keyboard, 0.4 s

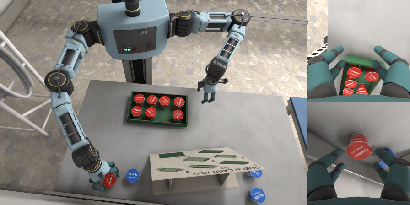R -204 869 90, 21 94 -26, 78 0 63, 67, tips 18 -41 131, 19 41 131, -19 42 131, -19 -42 131. L 280 823 510, -1 100 1, 16 1 -99, 63, tips 19 40 131, 19 -40 131, -19 -40 131, -19 39 131. Base. Camera 1799, 0 87 49, 100 -1 0

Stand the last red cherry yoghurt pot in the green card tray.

R> f24 x13 thumb 0 3 0 index 0 -4 0 middle 0 -4 0 ring 0 4 0
